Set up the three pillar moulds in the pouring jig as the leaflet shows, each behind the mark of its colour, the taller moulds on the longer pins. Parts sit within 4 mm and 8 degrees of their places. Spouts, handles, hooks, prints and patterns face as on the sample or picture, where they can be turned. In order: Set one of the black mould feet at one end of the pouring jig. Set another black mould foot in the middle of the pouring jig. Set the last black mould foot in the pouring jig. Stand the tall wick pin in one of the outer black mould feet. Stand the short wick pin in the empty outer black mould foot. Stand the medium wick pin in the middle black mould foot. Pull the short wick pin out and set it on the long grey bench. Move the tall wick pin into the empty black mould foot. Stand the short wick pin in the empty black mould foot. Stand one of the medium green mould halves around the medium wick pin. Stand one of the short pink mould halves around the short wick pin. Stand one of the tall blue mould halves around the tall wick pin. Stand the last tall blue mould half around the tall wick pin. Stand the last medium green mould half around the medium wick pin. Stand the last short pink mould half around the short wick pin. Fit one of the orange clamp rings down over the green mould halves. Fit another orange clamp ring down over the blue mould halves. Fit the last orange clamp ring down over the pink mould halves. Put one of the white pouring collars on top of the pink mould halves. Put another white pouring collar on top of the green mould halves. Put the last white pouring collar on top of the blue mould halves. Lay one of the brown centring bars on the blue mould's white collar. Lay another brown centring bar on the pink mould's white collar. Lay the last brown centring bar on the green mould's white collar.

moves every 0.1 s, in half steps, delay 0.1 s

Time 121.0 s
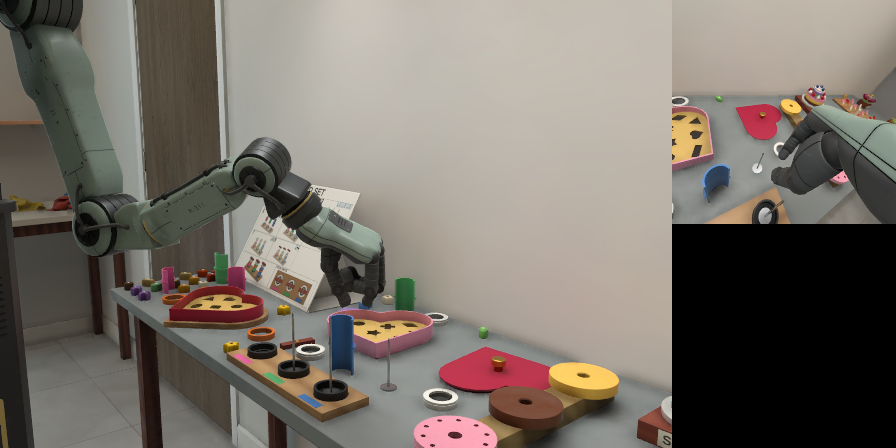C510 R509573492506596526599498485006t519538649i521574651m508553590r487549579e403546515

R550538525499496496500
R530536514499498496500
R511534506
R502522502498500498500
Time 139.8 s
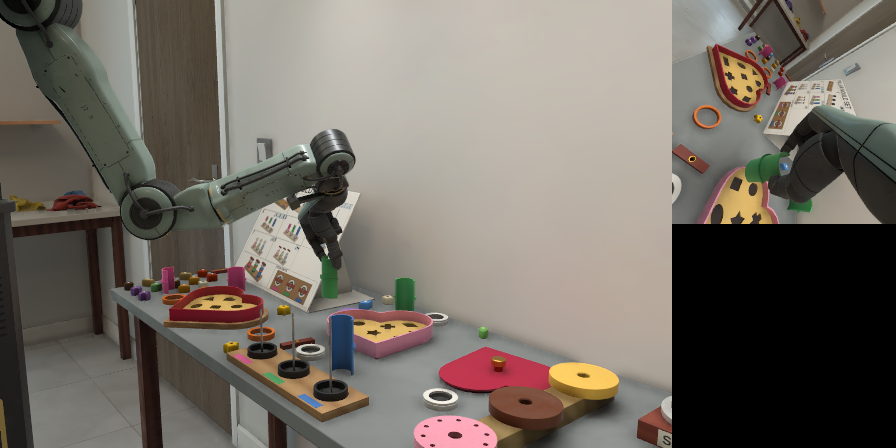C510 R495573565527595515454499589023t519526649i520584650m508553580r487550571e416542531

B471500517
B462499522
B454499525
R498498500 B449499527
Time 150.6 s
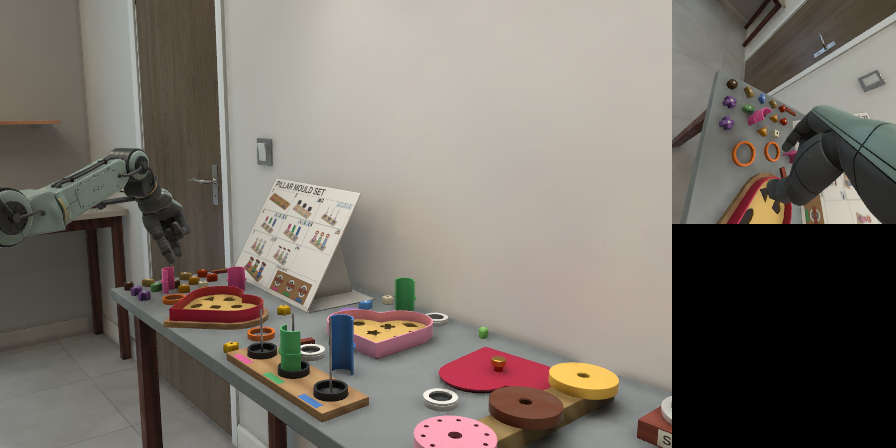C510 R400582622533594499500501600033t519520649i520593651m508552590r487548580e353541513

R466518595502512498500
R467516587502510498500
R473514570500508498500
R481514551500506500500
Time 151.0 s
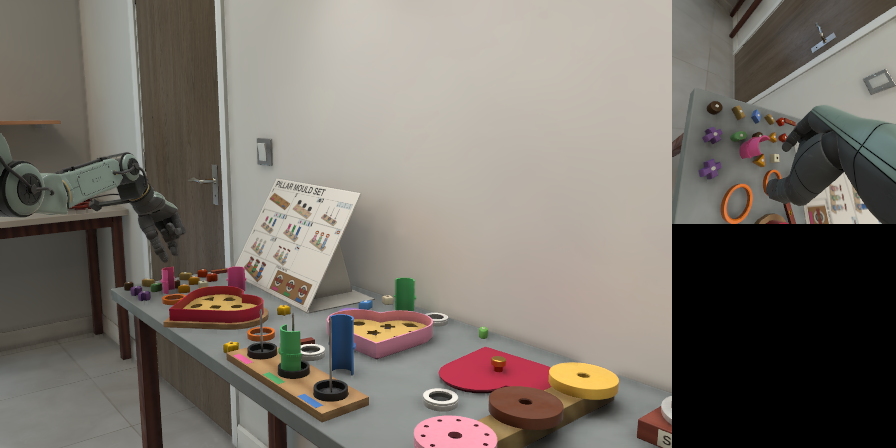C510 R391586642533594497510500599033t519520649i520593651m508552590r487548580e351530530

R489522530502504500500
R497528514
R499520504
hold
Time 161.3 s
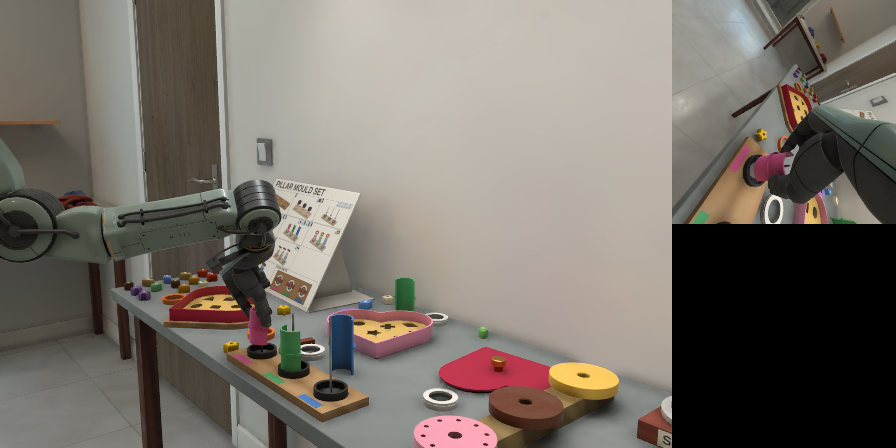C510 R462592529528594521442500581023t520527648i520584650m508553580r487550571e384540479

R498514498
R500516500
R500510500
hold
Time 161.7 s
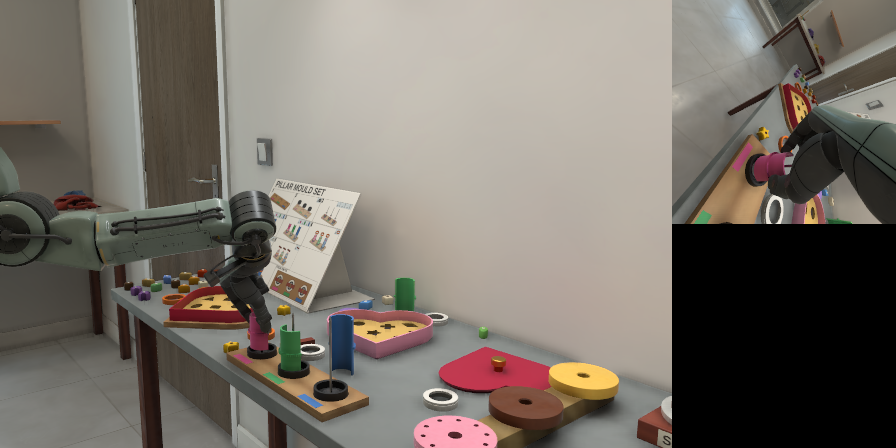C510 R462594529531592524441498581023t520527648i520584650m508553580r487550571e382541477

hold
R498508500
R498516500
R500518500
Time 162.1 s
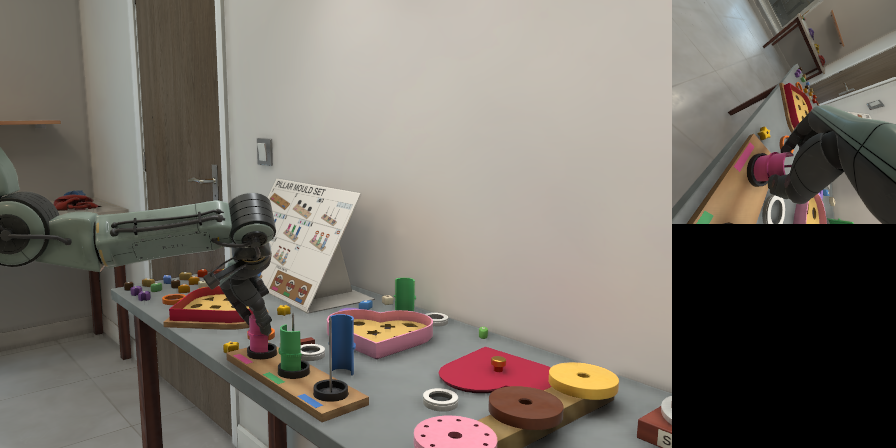C510 R462596529531592524441498581023t520527648i520584650m508553580r487550571e382541477

R500514500
R500508500
hold
hold
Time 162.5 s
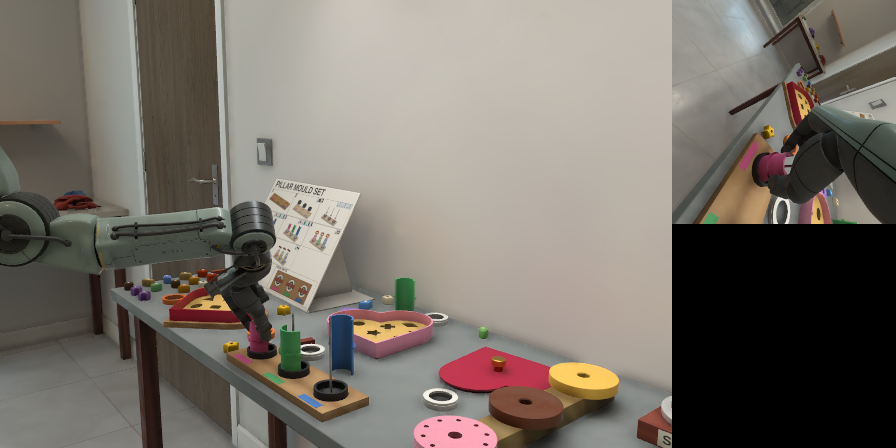C510 R462598529531592524441498581023t520527648i520584650m508553580r487550571e382541477

Rt500504500i501496500
Rt500501500i500499500
Rt500499500i500501500
hold
Rt500499500i500501500
Rt500499500i500501500
Rt500497500i500503500
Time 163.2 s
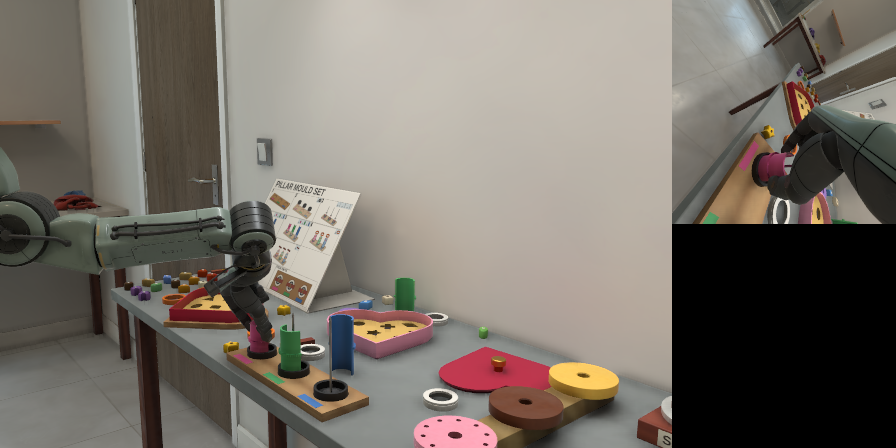C510 R462598529531592524441498581025t520525648i520585650m508553580r487550571e382541477

Rt500495500i500506500m500499503r500499502
Rt500496500m500499506r500499505
Rt500498500m500500507r500499506
Rm500500506r500500505
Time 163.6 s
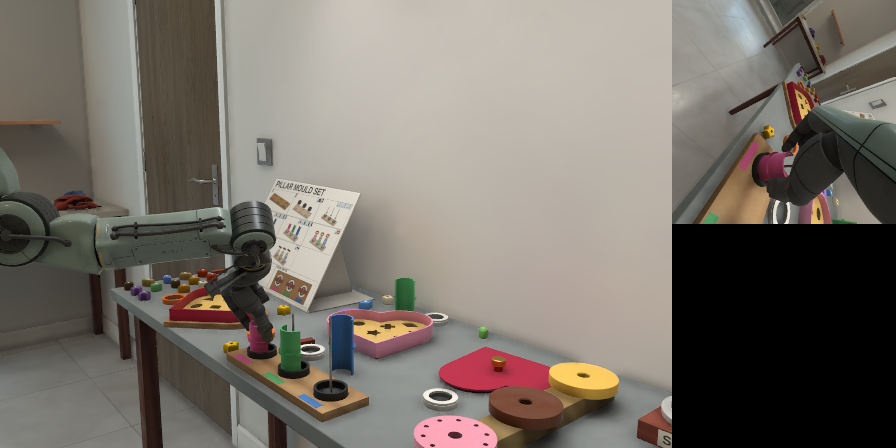C510 R462598529531592524441498581031t520521648i520590650m508552583r487549573e382541477

Rm500500504r500500503
Rr500500502
hold
hold
R498482500t500502500i500498500
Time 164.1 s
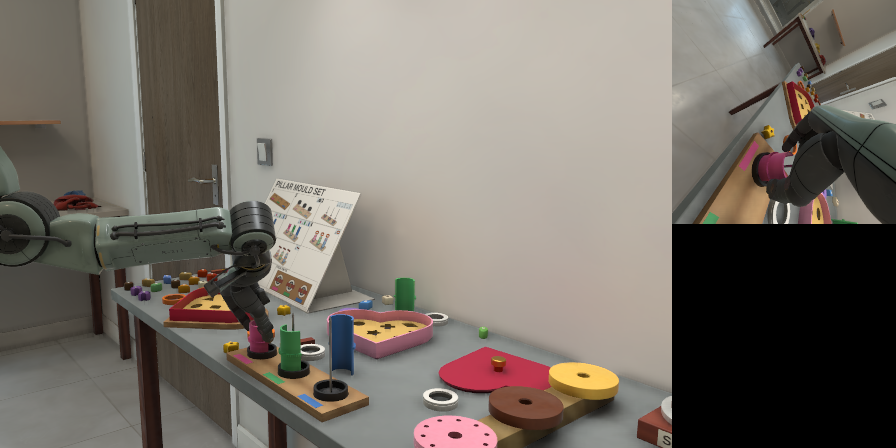C510 R462598529531592524441498581032t520521648i520591650m508552589r487549579e382541477

R494462499502502500500t500506499i500494499m500500499r500500499
R479450492502512502500t500501500i500498500m500500501r500500501
R463446484499524504500i500501500
R451448481501530506500r500500501
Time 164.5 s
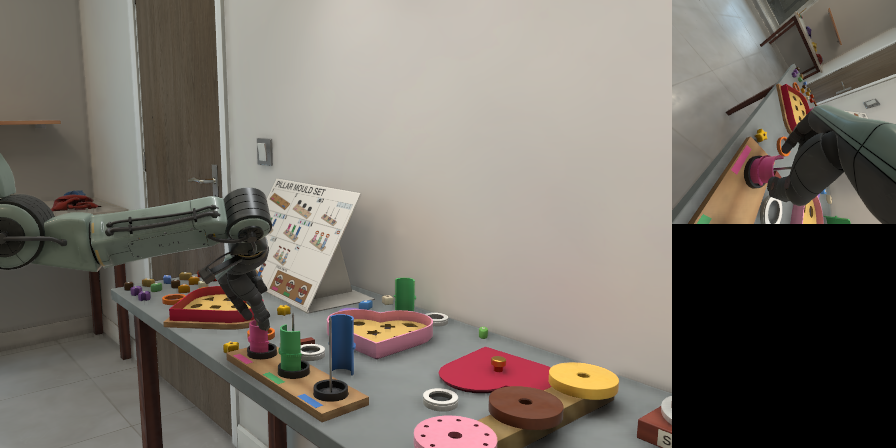C510 R460591528531592523445497583027t520524648i520588650m508552589r487549579e378542477

R446454486501532506500
R437468507501534506500
R431480528502536509500
R432490543503536507500
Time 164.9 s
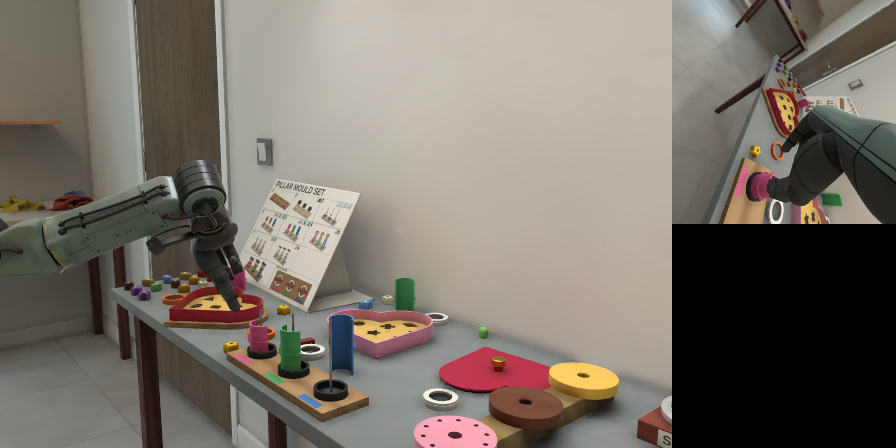C510 R448581525532593516467495594030t519522648i520590650m508552590r487549580e362548474

R434498553503536507500
R437502558503536507500
R442506559505536505500
R447508556505534503500
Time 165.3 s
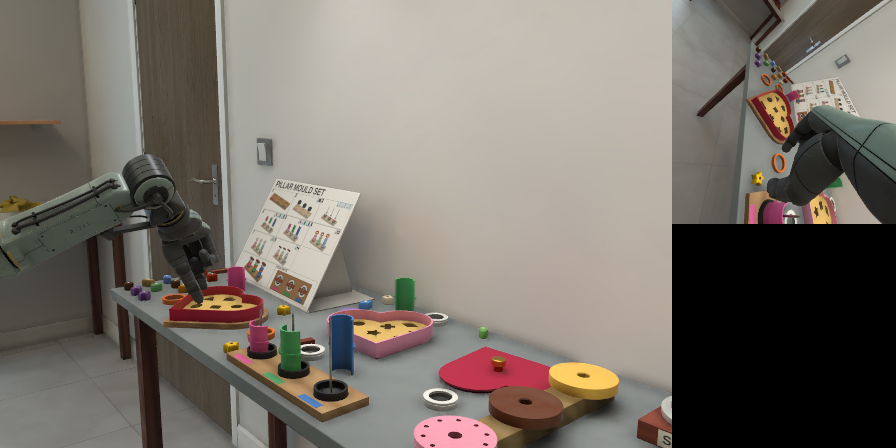C510 R433580536530595508495493600030t519522648i520590650m508552590r487549580e345552473

R452508551505530503500
R463506541505522503500
R475506530504514503500
R488504516
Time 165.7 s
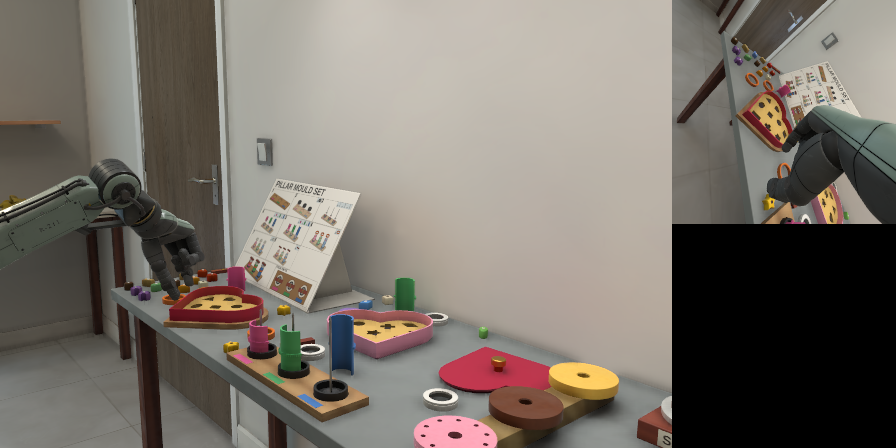C510 R422582547529596504518490598030t519522648i520590650m508552590r487549580e336552469

R497502504500502500500
hold
hold
hold
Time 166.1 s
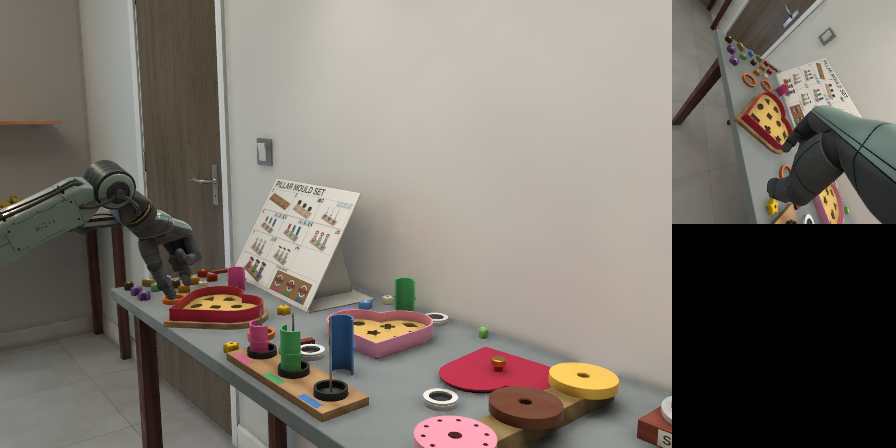C510 R421582549529596503522490597030t519522648i520590650m508552590r487549580e335552469

B504500500
B512500499
B521500497
B530500496
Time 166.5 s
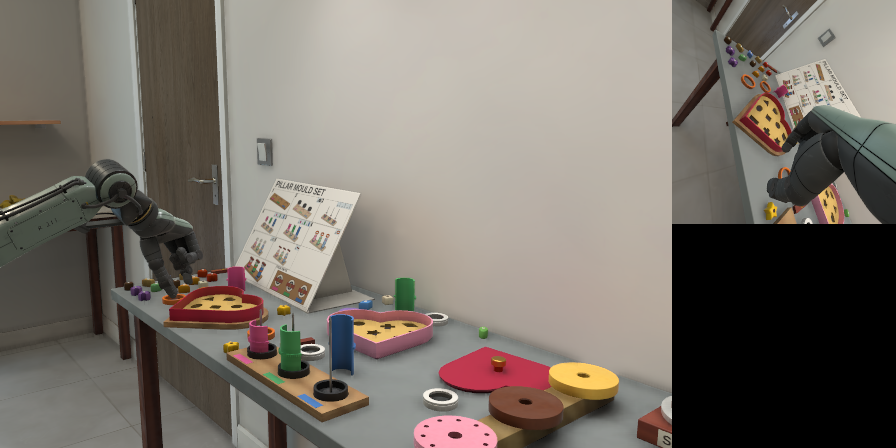C510 R422582552529596504521490597030t519522648i520590650m508552590r487549580e335552471

B537500495
B543500494
R500500502 B548499494
B553499494
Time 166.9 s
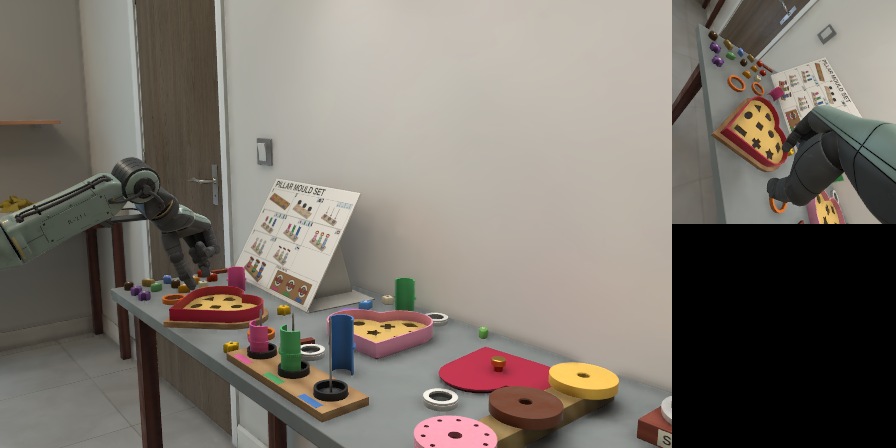C510 R428582568529596503523490597030t519522648i520590650m508552590r487549580e341552486

B557499496
B560500497
B560500497
B560499495
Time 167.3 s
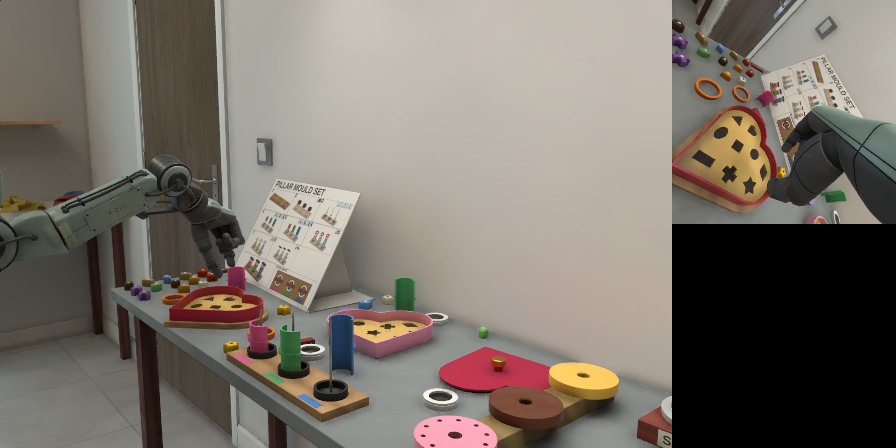C510 R438582591529596503524490597030t519522648i520590650m508552590r487549580e349552510

B558499494
B555500497
B551500498
B547500496
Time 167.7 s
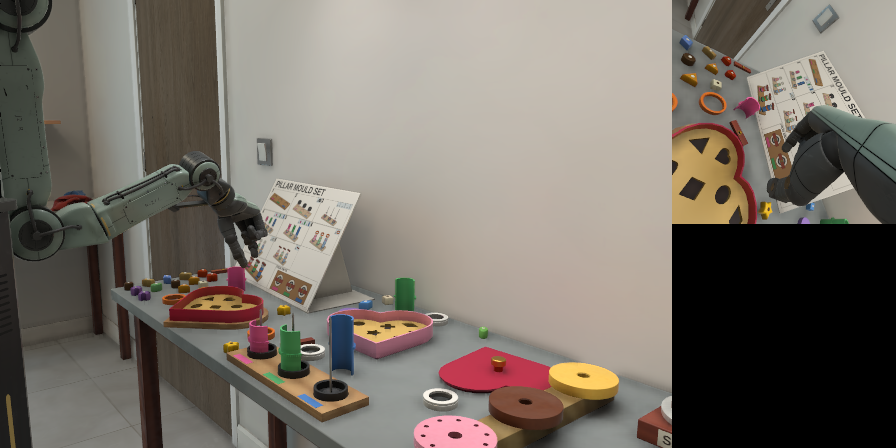C510 R448582614529596502525490596030t519522648i520590650m508552590r487549580e358552534

B541500496
B534500497
B526500498
B517500499
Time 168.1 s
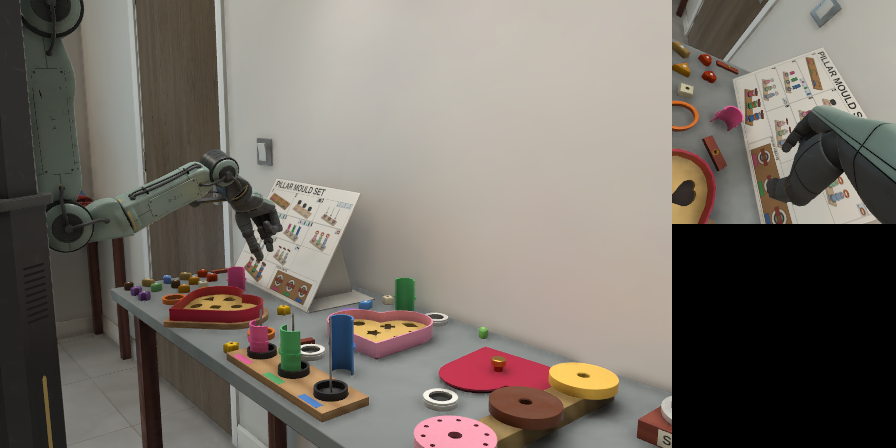C510 R456582629529596502526490596030t519522648i520590650m508552590r487549580e365552552

B509500499
B503500504
B500500517
B499500532
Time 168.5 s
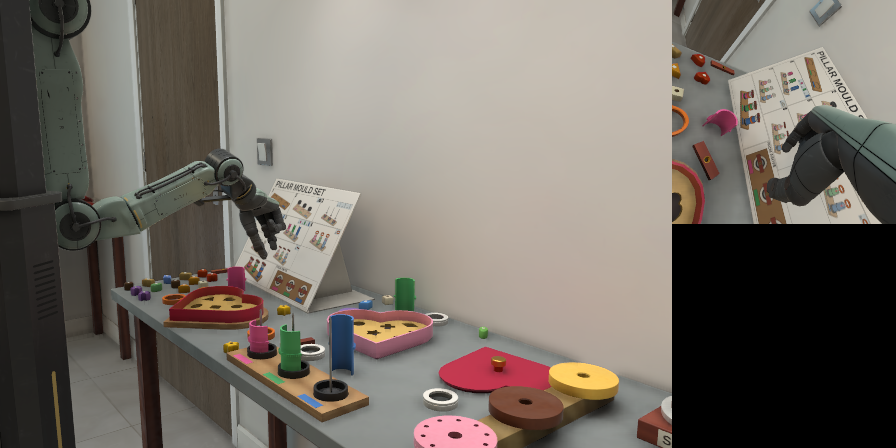C510 R456582633529596502526490596030t519522648i520590650m508552590r487549580e367552556

R498500502 B500500540
B500500539
B500500529
B500500513
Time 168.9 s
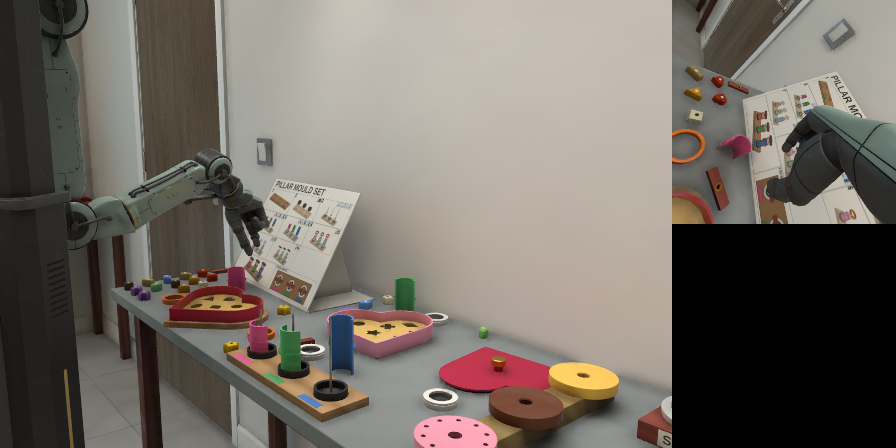C510 R445582643528596505515490598030t519522648i520590650m508552590r487549580e365552557

R503500496
hold
hold
hold
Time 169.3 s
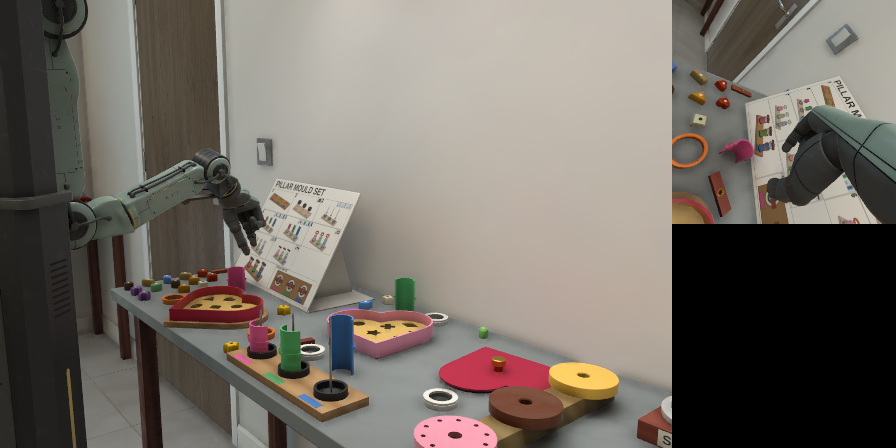C510 R444582643528596506514490599030t519522648i520590650m508552590r487549580e364552557

hold
R500480500
R497460505
R488448528500508500500
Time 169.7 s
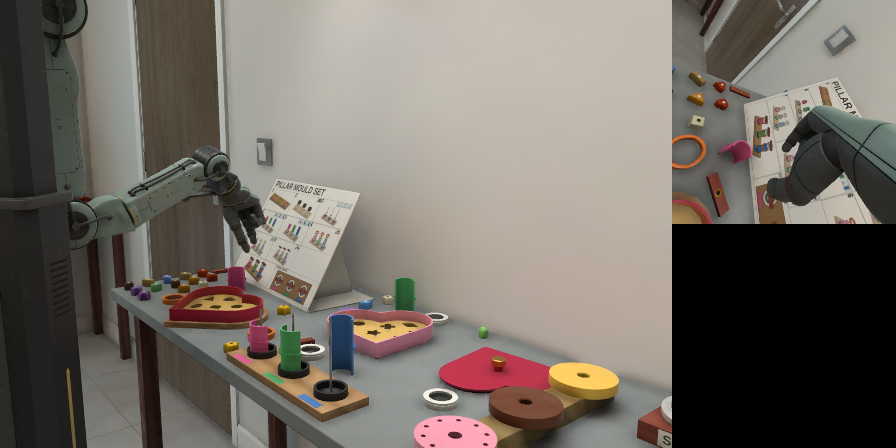C510 R444579644528596506514490599030t519522648i520590650m508552590r487549580e365552557

R479446553502516502500
R470450573504520503500
R463460588504520503500
R460466594504522503500
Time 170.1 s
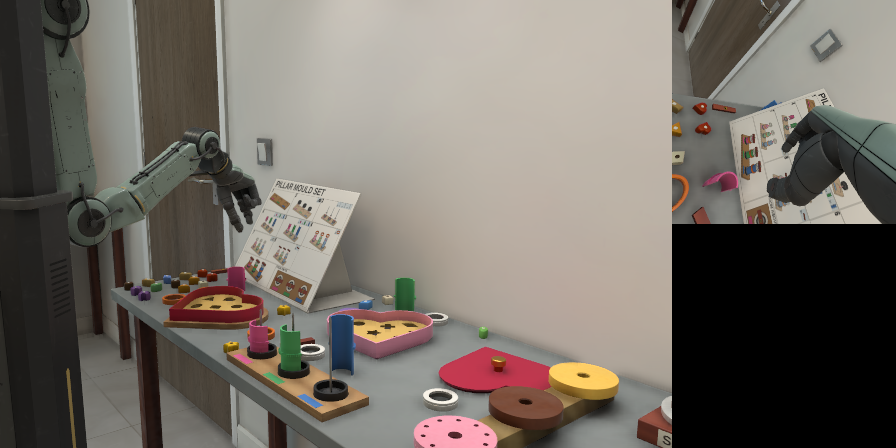C510 R438568656527596504526489596030t519522648i520590650m508552590r487549580e369552562

R459470596504522503500
R459472596504522503500
R461472596505522503500
R467474599505520503500
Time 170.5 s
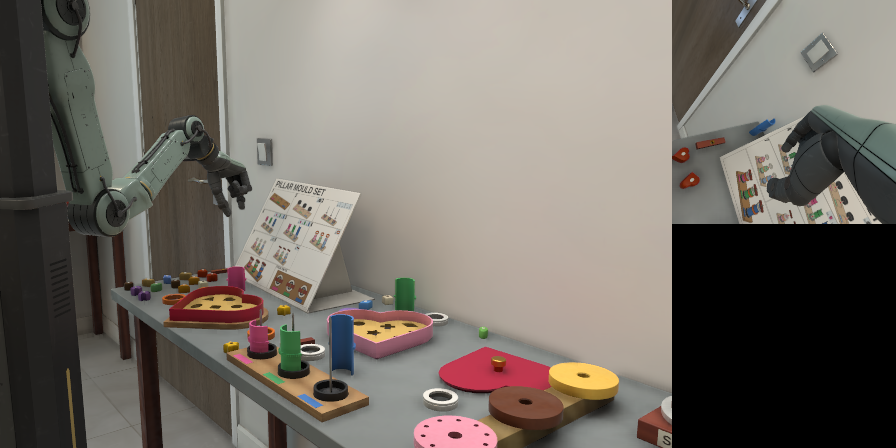C510 R429561677526597501543488590030t519522648i520590650m508552590r487549580e374550576

R477474601504520503500
R493476603504522503500
R510478600506522501500
R534484589506520501500
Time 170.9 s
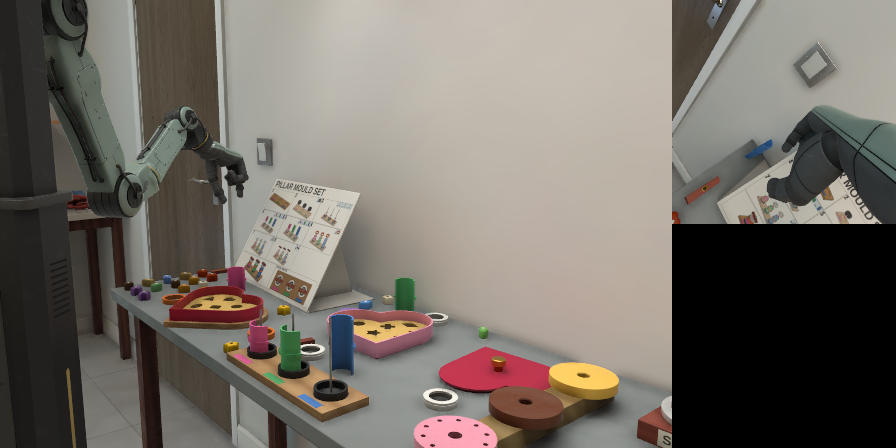C510 R425556700524597499558487581030t519522648i520590650m508552590r487549580e376544597

R560492576506520501500
R577510559506522501500
R584528548506520499500
R574556536506520499500
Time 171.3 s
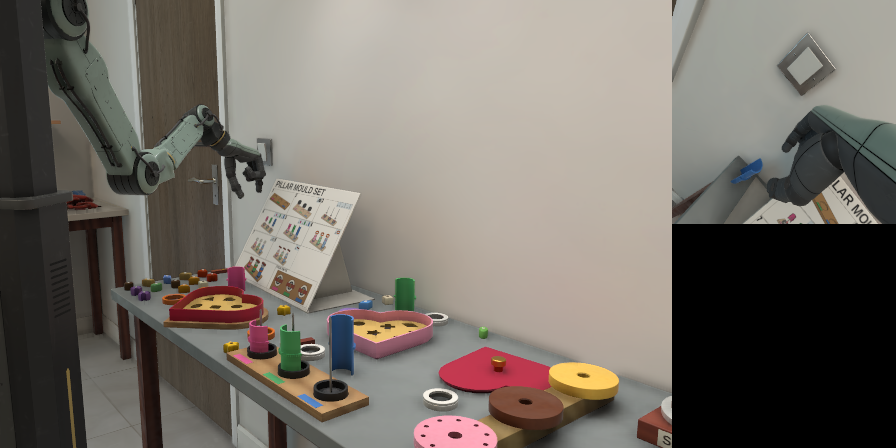C510 R437556717522597498571485569030t519522648i520591650m508552590r487549580e382533614

R556578526506520499500
R536590514506520499500
R521590507504518499500
R510572500
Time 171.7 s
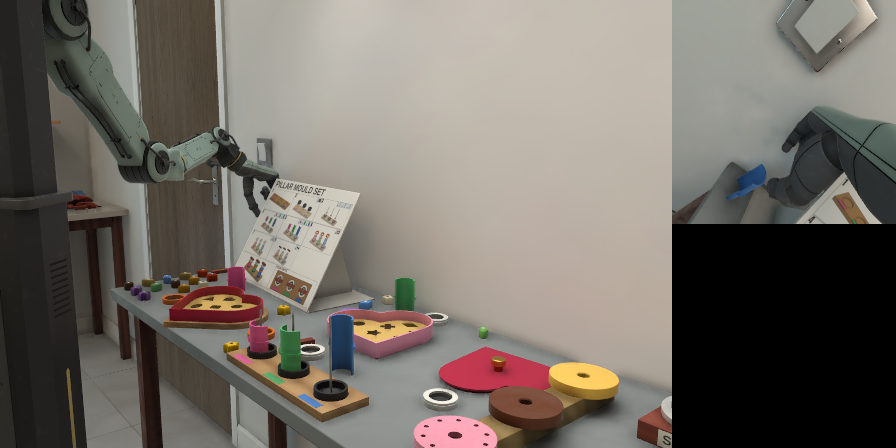C510 R448573722522598498581484557030t519522648i520591650m508552590r487549580e386527621

R505550497502502500500
R503526496
hold
hold
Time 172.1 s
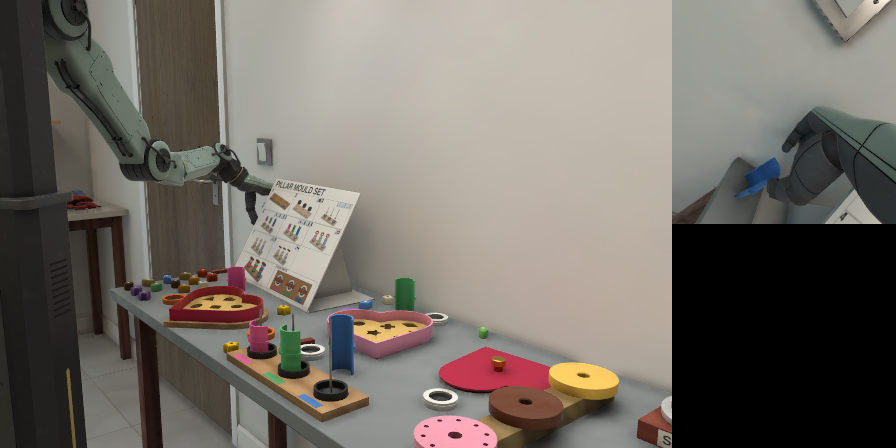C510 R449582723521598498582483555030t519522648i520591650m508552590r487549580e387526622

hold
R500520498500500498500
R502538498
R500538498
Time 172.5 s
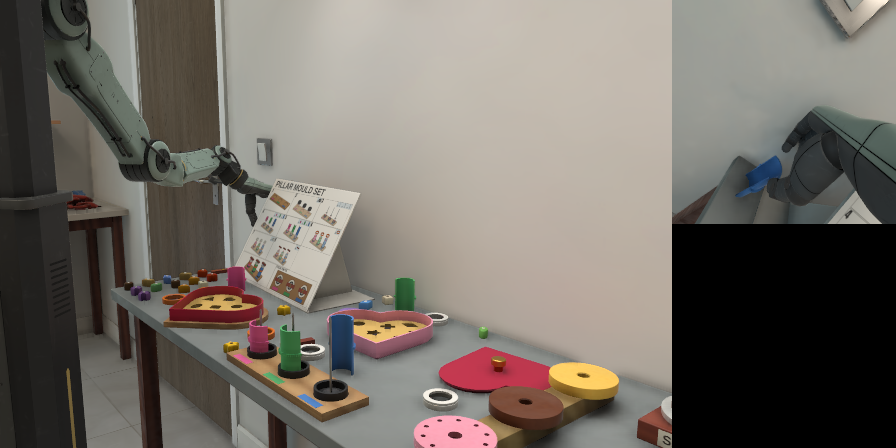C510 R449585722522597498582482555030t519522648i520591650m508552590r487549580e387526622

R500528500
R500516500
hold
R500500500
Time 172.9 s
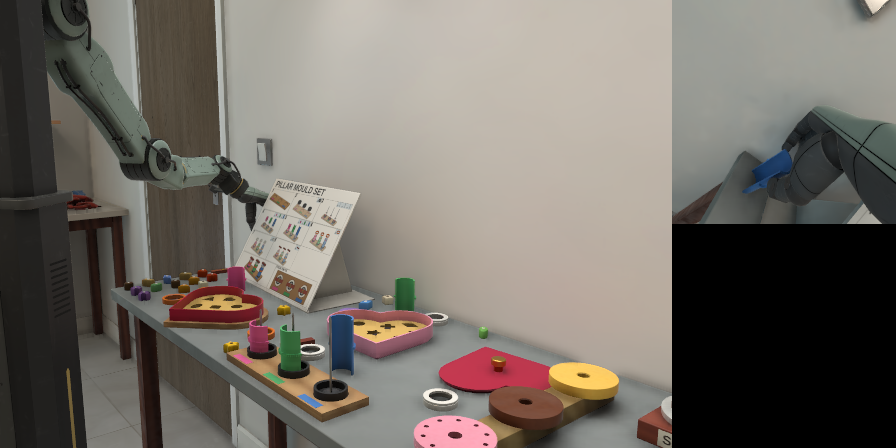C510 R449590722522597498582482555030t519522648i520591650m508552590r487549580e387526622

hold
Rt500502500i500499500
Rt500505500i500495500
hold
Rt500504500i500495500
Rt500504500i500495500
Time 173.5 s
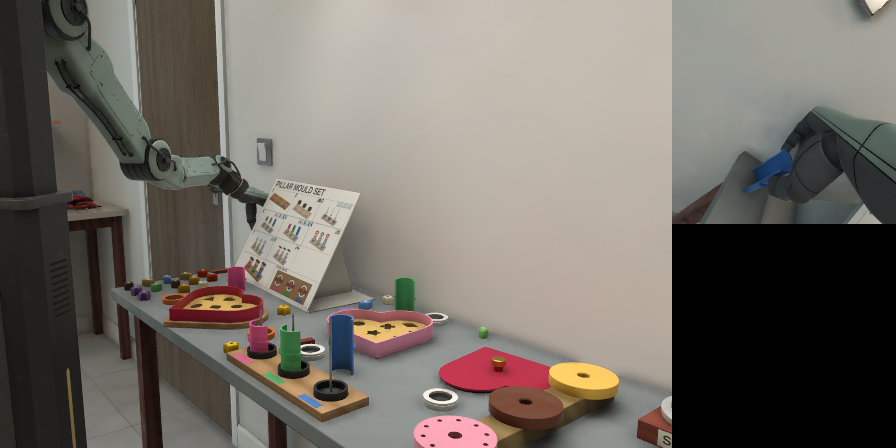C510 R449590722522597498582482555025t520526648i520587650m508552590r487549580e387526622

Rt500502500i500497500m500500499r500500499
Rt500504499i500496499m500500496r500500496
hold
Rt500506499i500494499m500500496r500500496
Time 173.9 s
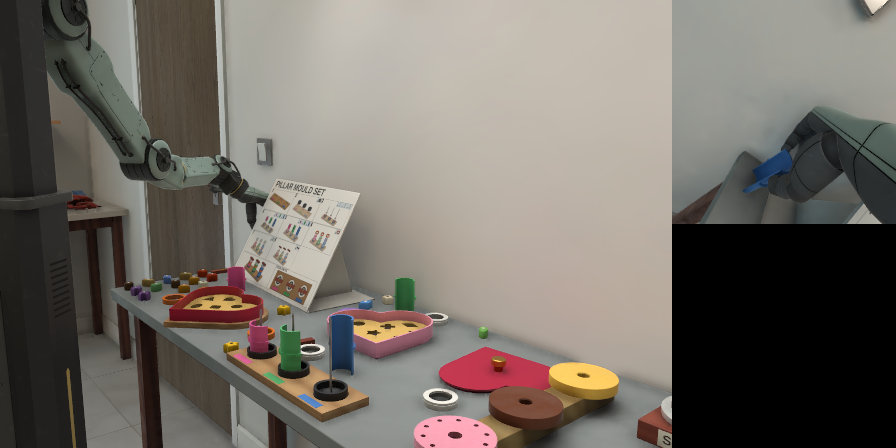C510 R449590722522597498582482555024t520526649i520586650m508552589r487549579e387526622

Rm500500496r500500497
Rm500500496r500500497
R500496500m500500496r500501497
R500480500
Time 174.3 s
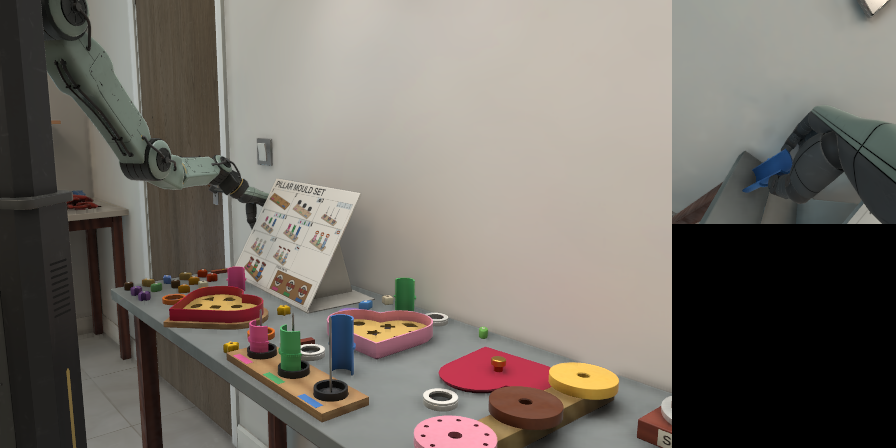C510 R449590722522597498582482555023t519527648i520585650m508552583r487549574e387526622

R500458500
R500432500
R500412500
R500400500
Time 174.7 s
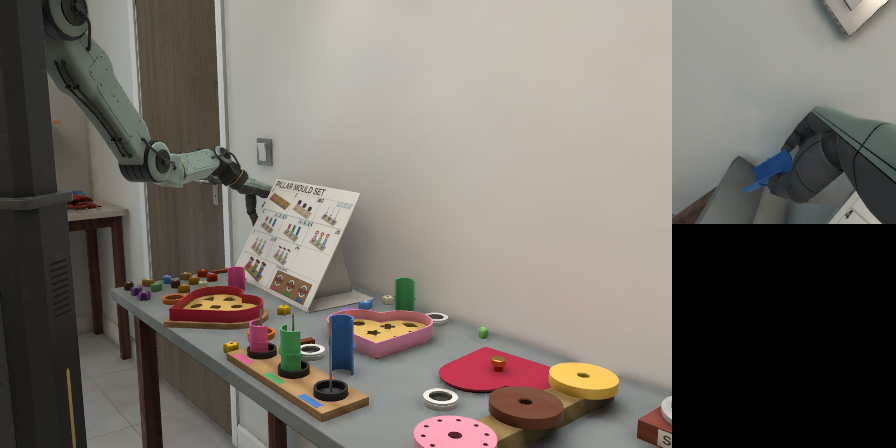C510 R449581722522597499582482555023t519527648i520585650m508552581r487550572e386527621

R500394500498502500500
R500392500498506500500
R500392502498512500500
R502392502498514500500
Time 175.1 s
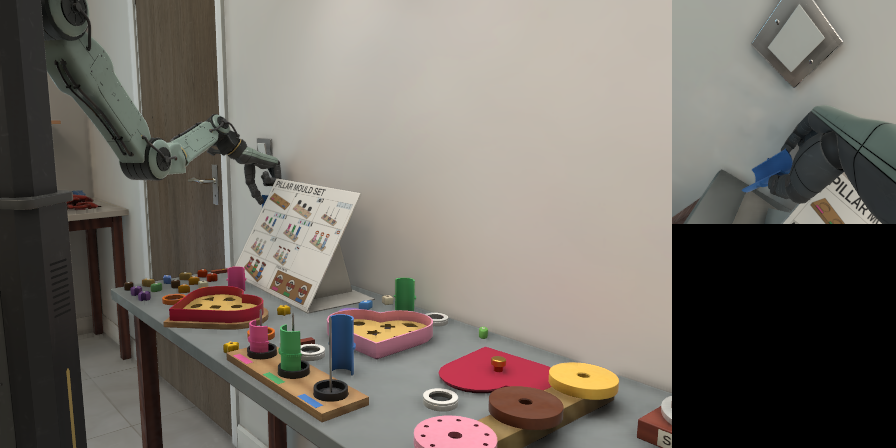C510 R449558722522597498583482553023t519527648i520585650m508552581r487550572e387525623

R502392502498514500500
R500392500500514502500
R500394498500514502500
R507400485498514500500
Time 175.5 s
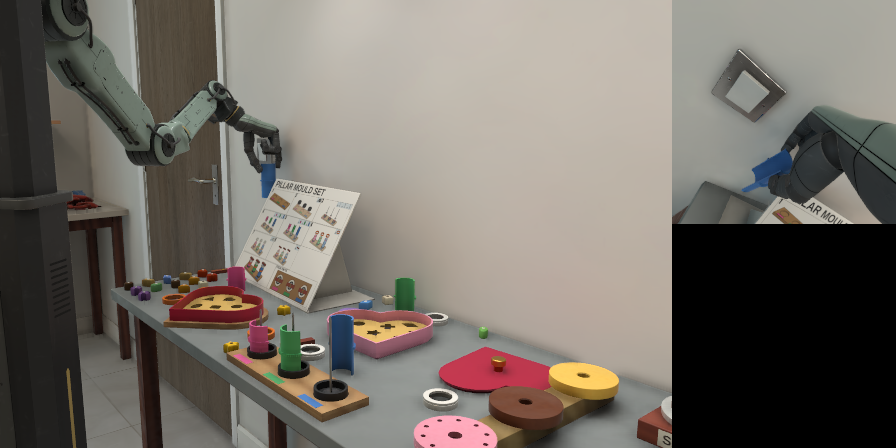C510 R449534722522598496588482544023t519527648i520585650m508552581r487550572e388516631

R515410468498514500500
R525428442498514500500
R533446421498514500500
R540466408498514500500
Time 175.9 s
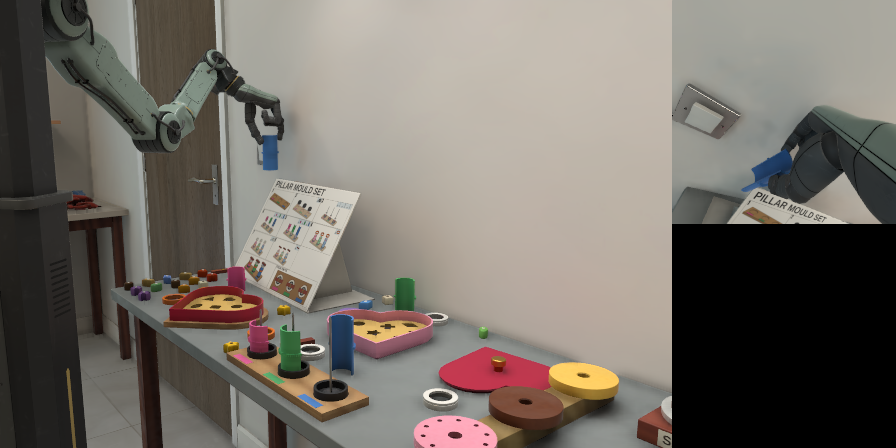C510 R452514715521597493592482535023t519527648i520585650m508552581r487550572e391510635

R543478403498514500500
R543488401498514500500
R541496400498514502500
R541504400498514502500
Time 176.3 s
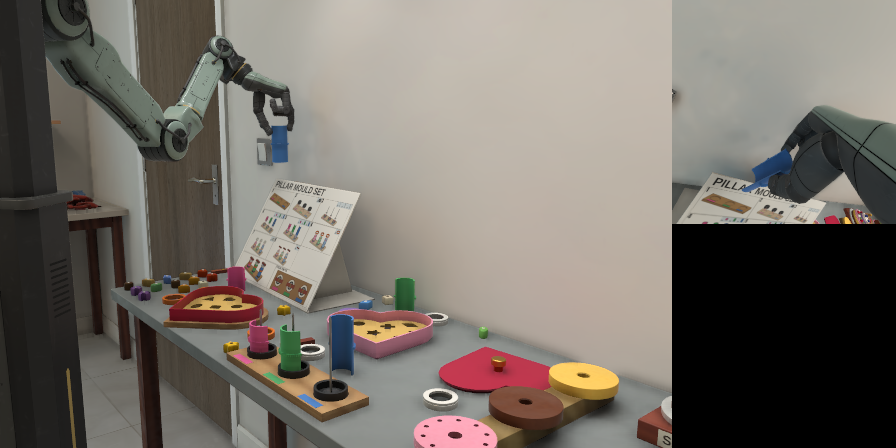C510 R461508694521597491595482525023t519527648i520585650m508552581r487550572e396516629

R543506401498514500500
R543508401498516500500
R541510402498516500500
R539510402496514499500
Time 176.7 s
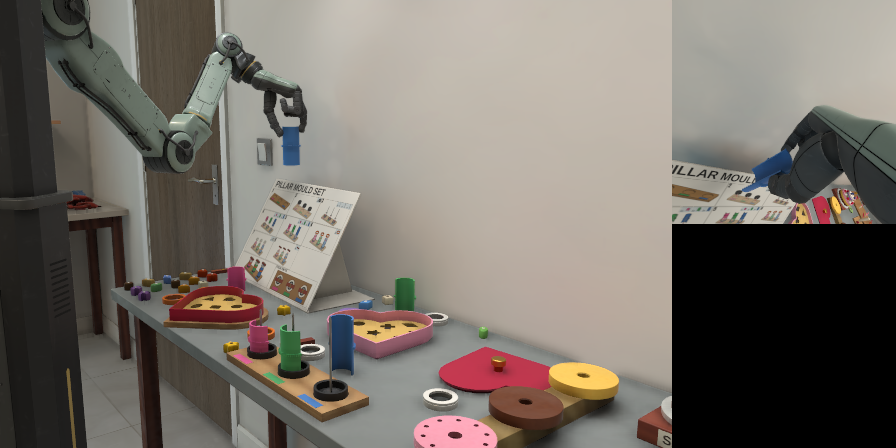C510 R471509672519598489597482515023t519527648i520585650m508552581r487550572e402522620

R540508400496514499500
R538508400498514500500
R535510401500514500500
R534510399498514500500
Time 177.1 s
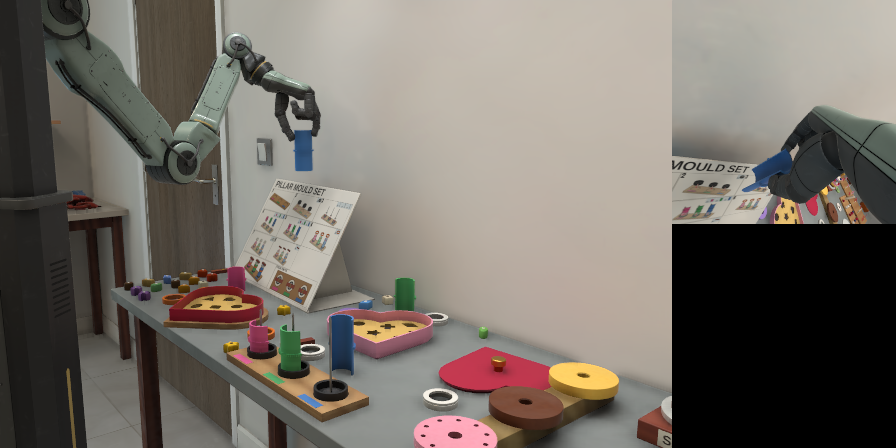C510 R480511650518597486598482504023t519527648i520585650m508552581r487550572e406527610

R530506398498514500500
R528508398498514502500
R525508399498514502500
R523508399498514500500
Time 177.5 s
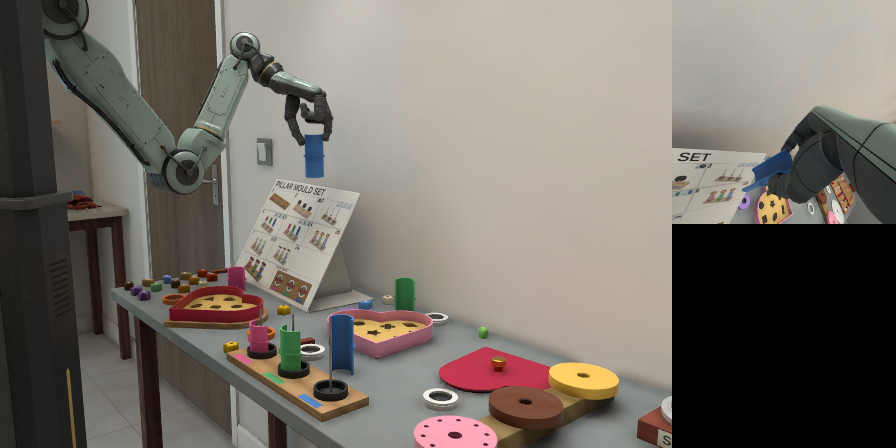C510 R487513627516597484598483494023t519527648i520585650m508552581r487550572e410531599

R522508396498514500500
R518508395498514500500
R516508395498514500500
R514508397498514500500
